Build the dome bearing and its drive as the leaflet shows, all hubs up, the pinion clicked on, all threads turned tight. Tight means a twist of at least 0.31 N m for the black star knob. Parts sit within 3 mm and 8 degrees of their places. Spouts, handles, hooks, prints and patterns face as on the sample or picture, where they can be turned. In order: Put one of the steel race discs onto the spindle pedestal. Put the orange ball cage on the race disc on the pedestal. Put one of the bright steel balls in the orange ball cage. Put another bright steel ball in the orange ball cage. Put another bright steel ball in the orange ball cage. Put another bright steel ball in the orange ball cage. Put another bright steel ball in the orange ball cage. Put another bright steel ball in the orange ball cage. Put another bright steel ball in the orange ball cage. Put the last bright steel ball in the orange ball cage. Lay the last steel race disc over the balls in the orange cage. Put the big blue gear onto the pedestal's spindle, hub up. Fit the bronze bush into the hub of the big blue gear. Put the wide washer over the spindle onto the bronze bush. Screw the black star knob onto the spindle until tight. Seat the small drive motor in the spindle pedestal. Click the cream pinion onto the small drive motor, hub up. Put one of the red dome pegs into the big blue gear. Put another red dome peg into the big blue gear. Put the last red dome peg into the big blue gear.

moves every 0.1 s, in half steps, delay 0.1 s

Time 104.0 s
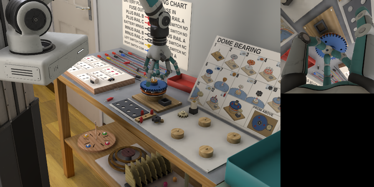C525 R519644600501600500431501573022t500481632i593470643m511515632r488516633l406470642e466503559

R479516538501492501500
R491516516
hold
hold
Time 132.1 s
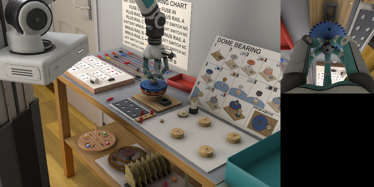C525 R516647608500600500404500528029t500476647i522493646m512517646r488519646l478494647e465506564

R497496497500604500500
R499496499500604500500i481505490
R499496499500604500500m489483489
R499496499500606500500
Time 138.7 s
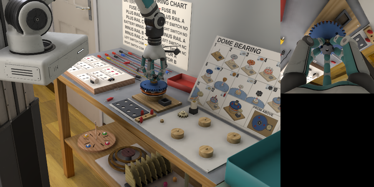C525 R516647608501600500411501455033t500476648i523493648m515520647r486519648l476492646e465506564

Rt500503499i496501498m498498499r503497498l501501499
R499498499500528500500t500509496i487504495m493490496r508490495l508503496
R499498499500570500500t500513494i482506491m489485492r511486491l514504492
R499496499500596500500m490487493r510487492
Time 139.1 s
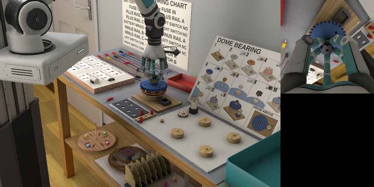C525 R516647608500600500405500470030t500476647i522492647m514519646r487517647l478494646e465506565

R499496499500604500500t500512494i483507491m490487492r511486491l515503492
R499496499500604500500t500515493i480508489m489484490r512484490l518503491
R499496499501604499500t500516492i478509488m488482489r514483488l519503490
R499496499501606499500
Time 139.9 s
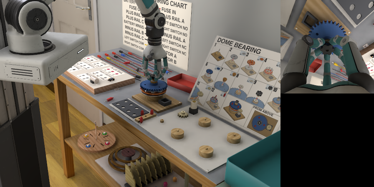C525 R516647608500600500471500596029t500477646i522493647m513519646r487517646l479494645e465507565

R499496499500604500500
R499496499500604500500m488482488l519501490
R499496499501606499500
R499496499501606499500
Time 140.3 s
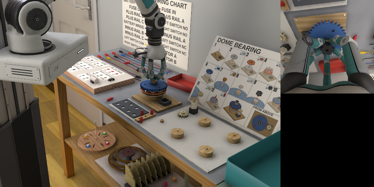C525 R516647608500600500548500588029t500477647i522493647m513519646r487516646l479494645e465507565

R499496499500604500500
R499496499500604500500
R499496499500604500500i478509487r514485489
R499496499500604500500
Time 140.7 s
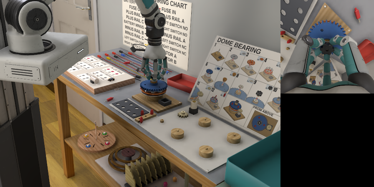C525 R516647608500600500596500527029t500477647i522493647m513519646r487516646l479493645e465507565

R499496499500604500500
R497496497499604499500
R497496497499604499500
R499496499500606500500m489481489r515486489
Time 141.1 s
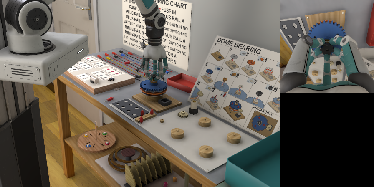C525 R516647608500600500587500451029t500477647i523493647m513519646r487516646l479493645e465507565

R499496499500606500500
R499496499500604500500
R499496499500604500500
R499496499500604500500
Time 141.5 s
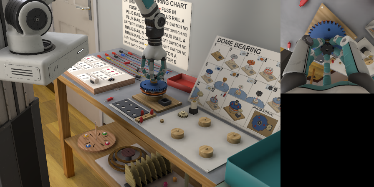C525 R516647608500600500525500403029t500477647i522493647m513519646r487516646l479493645e465507565

R499498499500604500500
R499496499500604500500
R497496497500592500500
R499498499500552500500
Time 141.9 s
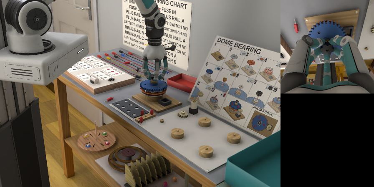C525 R516647608500600500450500413029t500477647i522493647m513519646r487516646l479493645e465507565

R499496499500516500500m489481488r515486489l518501491
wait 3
Rt500514493i480508489m490482490r513487491l516501492
R499494499t500507497i490504496m495492496r506494496l508500497
Rt500499500i500500501m500500501r501500500l500500501
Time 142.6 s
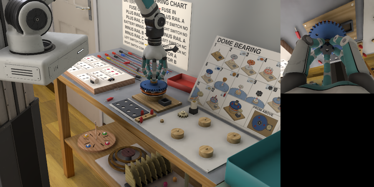C525 R516647608500600500438500421029t500477647i522493647m514519646r487517647l479493646e465507565

R497494497500494500500i501500500m500501500r500501500l499500500
R497496497500456500500m500500499
R499498499500416500500t500500499i500500499m501500499r500500499l500500499
R499498499500400500500t500498499i501499499m502501499r500502499l498499499
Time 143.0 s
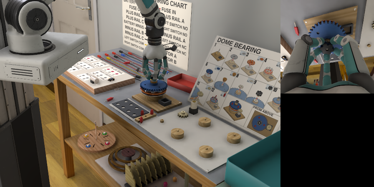C525 R516647608500600500458500409033t500475647i525493648m514521647r485518647l478493646e465506565

R499498499500396500500t500494500i505498499m504504500r498506499l495498500
R499498499500396500500i506498499m505505499r497509499l492497500
R499498499500396500500m503504500r497509499l492498501
R497498497500394500500i502499500m501502500r498504500l496499501
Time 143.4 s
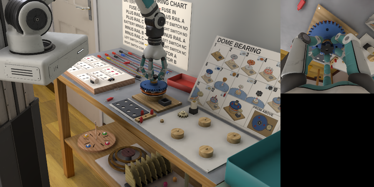C525 R516647608500600500534500406045t500469647i529491646m518525646r482524646l472491646e465506565

R497498497500394500500r500500501l499500501
R497498497500396500500l501500500
R499498499500396500500
R499498499500396500500
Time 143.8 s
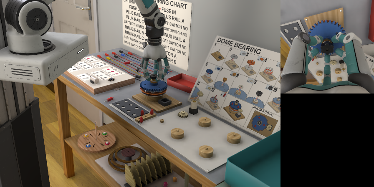C525 R516647607500600500591500459047t500469647i530490646m519526646r481526647l469490647e465506565

R497498500500396500500
R496498499500396500500
R497498497500396500500
R499498499500396500500
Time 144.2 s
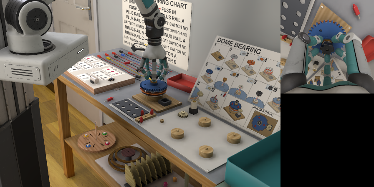C525 R516647608500600500593500537047t500469647i530490646m519526646r482526647l470490647e465506565

R499498499500396500500
R499498499500396500500
R497498497500396500500
R497498497500396500500
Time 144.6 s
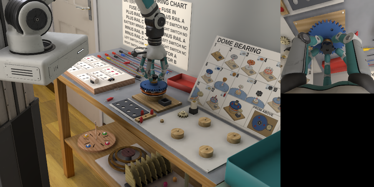C525 R516647608500600500539500592047t500469647i530490646m519526646r482526647l470490647e465506564

R499498499500396500500
R497498500499396499500
R497498500499396499500
R499498499500396500500
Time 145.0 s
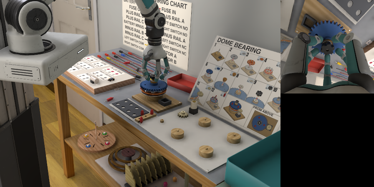C525 R516647608500600500462500592047t500469647i530490646m519526646r482526647l470490647e465507565

R499498499500396500500
R497498497500396500500
R497498497500396500500
R497498497500396500500t500501500r500499500
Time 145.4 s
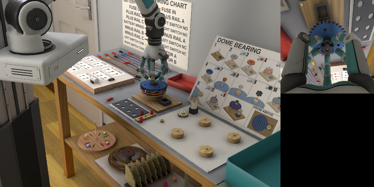C525 R516647608500600500407500537047t500469647i530490646m519526646r482526647l470490647e465507565

R499498499500396500500t500505500i497501500m498497500r502496500l504501500
R497498500500396500500t500505500i496502500r503495500l505502500
R497498500500422500500t500505500i496502500m498496500r503495500l505502500
R497498497501466499500t500505500i496501500m498496500r504495500l505502500
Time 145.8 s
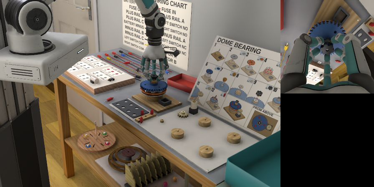C525 R516647608500600499407500463040t500473647i527491646m517524646r484522647l473491647e465507565

Rt500505500i495501500m498497500r504495500l505502500
R499496499500500500500t500505500m497497500r501499499l505502500
Rt500501500i495502500m497497500l501500500
Rt500502498i498501499m499499499r503496498l503501498
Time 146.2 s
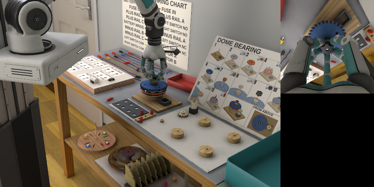C525 R516647608500600500411500455033t500478647i524492647m515521647r485520647l477493647e465506565

Rt500508496i491503495m495492495r509489494l511503494
R499498499500528500500t500512495i486504493m492488493r512484492l516505492
R499498499500570500500t500511495i486505493m491488493r511485491l516505492
R497496497501596499500l514505493
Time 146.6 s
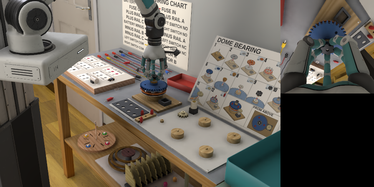C525 R516647608500600499405500470030t500479646i522492646m515519646r486519647l479493646e465507565

R497496497501604499500m490489493
R497496497500606500500t500512493i484507491m488486491r512482489l516506491
R497496497500604500500t500511494i485507492m489488492r511484491l515505492
R497496497500604500500i486507493r510484491
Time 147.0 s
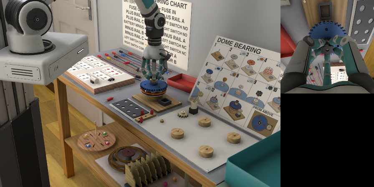C525 R516648608500600500411500546030t500480646i522492646m515519646r486519647l479493646e465507565

R497496497500606500500t500510495i487506493m490489493r510485491l513505493
R497496497500606500500t500511494i486507492m489488492r511483490l515506492
R497496497500604500500t500513494i484508491m488486491r512482489l517506491
R497496497500604500500t500510495i487507493m490489493r510485491l513505493
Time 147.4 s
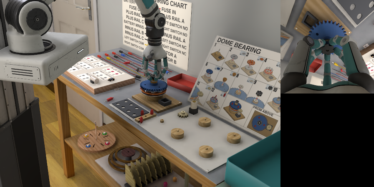C525 R516648608500600500471500596030t500480646i521492646m515519646r486519647l479493646e465507565

R499496499500604500500t500511494i485508491m488487491r511483490l515505492
R497496500500606500500t500513493i482509489m486485489r512480488l518506490
R497496500501606499500t500514493i481510489m485484489r512479487l519506490
R497496500501606499500
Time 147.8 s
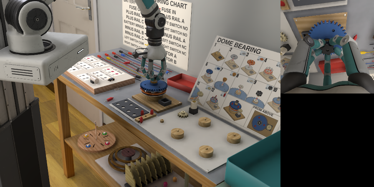C525 R516648607500600500548500588029t500480646i521492646m516519646r487519647l480494646e465507565

R497496500500606500500m484485489l518505490
R497498500500606500500
R499498501500606500500i482513488m482487488r509478487l518502490
R499496501500606500500i483515488m480487488l518500490
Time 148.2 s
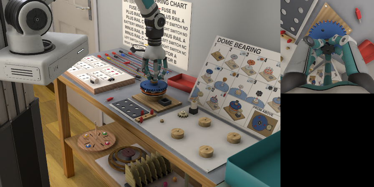C525 R515648607500600500596500528030t500480646i521489646m519518646r489519646l481496645e465507565

R500496503501586499500i483516488m478487488r509482489l515498492
R500496503501558499500
R499498499500488500500t501515492i483519488m476489488r507481490l515494493
Rt501515492i484520488m474490488r505479489l516491493
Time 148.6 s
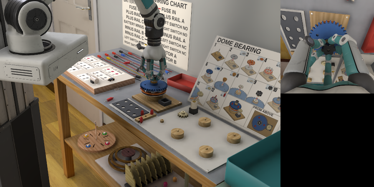C525 R515648607500600500598500481030t500479647i521488646m521517646r491519646l482499644e465507565

hold
Rt501515492i484519488r509482490
hold
Rt501511495i488514492m483490492r506487493l512496495
Rt500503499i496504498m495497498r502496498l504498499
R500496497t500499500i500499500m500501500r500500499l500499500
Ri501500500r499500500l499500500
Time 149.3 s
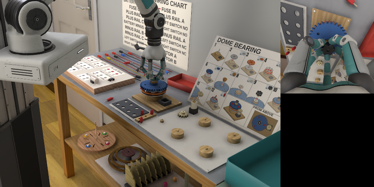C525 R515648607500600500600500493030t500479647i522490646m519519646r488518647l481497645e465506565

R499496499500502500500t500500499m499501500r499500500l499499500
R499494499t500500499i501502500m499501500r499500500
R499490499t500497499i503501499m501503499r498502499l497498499
R499476499t500492499i507501499m503507499r494507499l493496500
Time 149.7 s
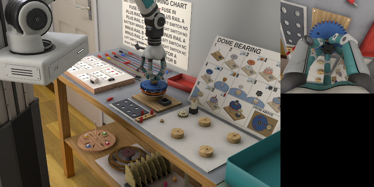C525 R515647607500600500600500492034t500477647i523488647m520521647r487519647l479497646e465506564

R501462496500498500500t500499500i501503500m496500500r501498500l501497501
R509452487500486500500t500499501i502502501m493495501r503495501l504499502
R524452473500472500500t500499501i502501501m492492501r506492501l509501501
R551476452500458500500t500498500i502500500m493492500r503496500l504501500
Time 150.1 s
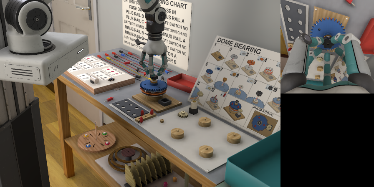C525 R516640606500600500600500497037t500473647i527491647m518523647r486519647l478493647e463502562

R574504435500446500500r503496500l504501500
R582518429500440500500t500501499i499500499r501499499l501500499
R581520430500440500500t500507497i490503496m495494495r505493495l509503495
R580520429500440500500t500502500i498500500m499498500r501499500l502501500
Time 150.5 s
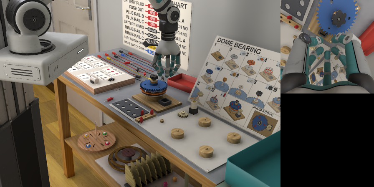C525 R531639594500600500594500534027t500471646i529491647m511515647r490514647l483494647e470504555

R577520429499440499500t500503501i497501501
R575522431500442497500t500505502i497501502m501501502l497499502
R569526438500446497500t500509501i492503501
R547532456499456499500t500505500i495502500
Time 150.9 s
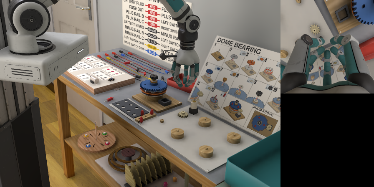C525 R549644578499600500570500572021t500477647i524492647m510513647r491513647l485495646e480512548

R523532477500470500500t500504500i494502500
R508518491500486500500t500505498i494502497m496495497r504495497l506502497
R500504497500496497500t500502500i497501500m499500500r500499500l501500500
Rm500501500r499501500l499500501
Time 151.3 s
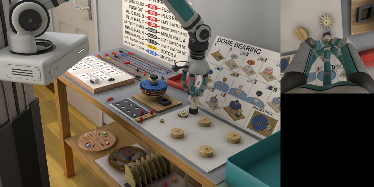C525 R556651572499600500551501586015t500484647i516495646m509512646r491512646l486495646e485519546

hold
R499502499
R500516503500502500500
R500530506500504500500
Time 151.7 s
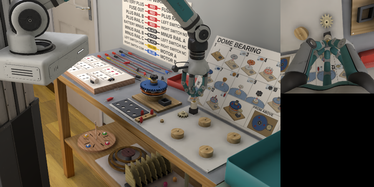C525 R556651572500600500550500586016t500484647i516495647m509513646r490513646l485495647e485519546

R500532503
R497526500t500503500i497501500m499499501r501499501l502501500
R497512500t500506500i495502500m498496501r503497501l505501500
R499504499i494502500m497496500r503496500
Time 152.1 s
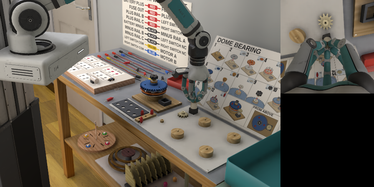C525 R557658573500600500552500585016t500485647i515495647m509513647r490513647l485496647e488524547

Rt500506499i498501499m496495499r504495499l505502499
Rt500501499m499498499r501498499l506502500
Ri499500498l507502500
Rt500505498i494501498m496494497r504494497l504501498
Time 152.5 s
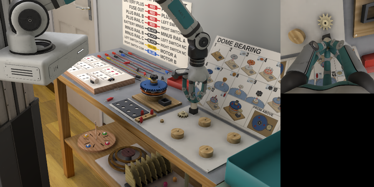C525 R557658573500600500552500586011t500488648i513496648m508512648r492512648l489497648e488524547

R496502499t500509496i490503495m492490493r506491494l508503493
hold
Rm494493495l507502495
Ri493502496m495494496l507502496
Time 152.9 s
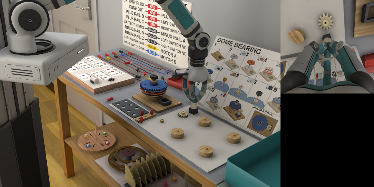C525 R557658573500600500552500585002t500492646i509497646m506507646r495508645l492498646e488524547

Rt500507496i492503495m494493495r505493496l509502495
Rt500508496i491503495m494492495r506492495l510502494
R496498499t500508495i490503494m493491494r507491494l511503493
R496486499t500509494i489504493m492490493r507491493l512503492
R494472500t500510493i488504492m492489492r508490492l513504491
R483458504500502500500
R465454512
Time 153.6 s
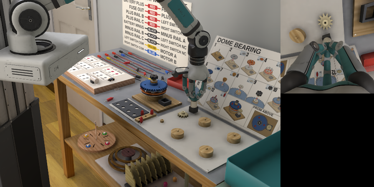C525 R557656573500600500552500585001t500492646i508497645m506507646r495507645l493497645e487522547

R440462522500504500500
R421472528500506500500
R414480530500506500500t500510494i488505492l514503491
R414484530500506500500
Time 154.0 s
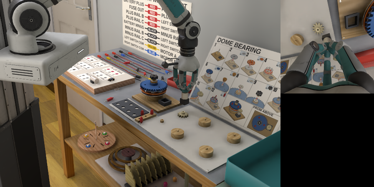C525 R545648578500600500555500584001t500492646i508497645m506507646r495507645l493497645e479512549

R415490529501506501500
R424498528501504501500
R447510520
R471520509499502501500
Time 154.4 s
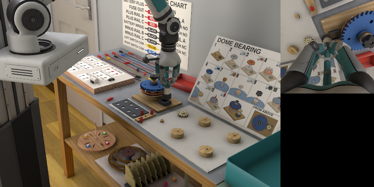C525 R527647585500600500558500581001t500492646i508497645m506507646r495507645l493497645e471504553

R489514501
R496502499
Rm491490492l514502491
hold
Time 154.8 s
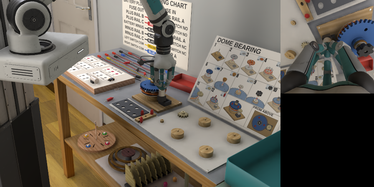C525 R523650586500600499559501581001t500492646i508497645m506507646r495507645l493497645e471505555

R502498504503500500500
R515502522504502501500
R526504534504502501500
R518502524
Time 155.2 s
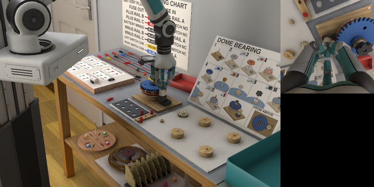C525 R525650588499600501559500581001t500492646i508497645m505507646r495507645l493497645e472507555

R503498508501500499500t500510495r508489492l515501491
hold
R497496497
hold
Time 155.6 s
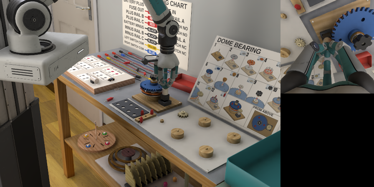C525 R527651592499600502559499580001t500492646i508497645m505507646r495507645l493497645e473509557

R500500497
R498502496
R497506497
R496508499
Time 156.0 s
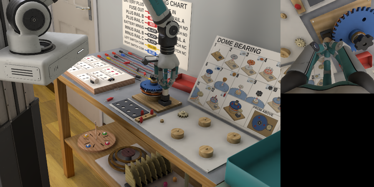C525 R528651591499600502559499580001t500492646i508497645m505507646r495507645l493497646e473509557

R496508499
R497508497
R499508499
R499506499501500499500t500510494m493489493l515501491
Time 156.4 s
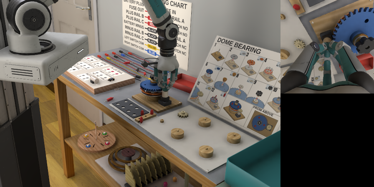C525 R528654591499600502559499580001t500492646i508497645m505507646r495507645l493497646e474510557

R499508499
R499508499
R499506499
hold
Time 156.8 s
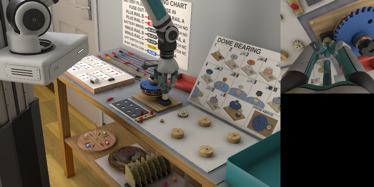C525 R528656591500600502559498580001t500492647i508497645m505507646r495507645l493497646e475512558

hold
Rt500506497i493502496m496494496r505494496l509500495
Rt500501500i499500500m500499500r500499500l501500500
Rt500499500i501500500m500501500r500501500l499500500
Rm500501500
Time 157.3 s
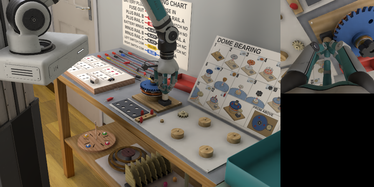C525 R528657591500600503559498580002t500491647i509497646m506507647r495507646l492496646e475512558

Rt500499499i501500499m500501499r500501499l499500499
Rt500499499r499501499
Rt500496500i504499500m502503500r497503500l497499500
Rt500495500i505499500m503503500l496499500
Rt500497500m503503500r499501500
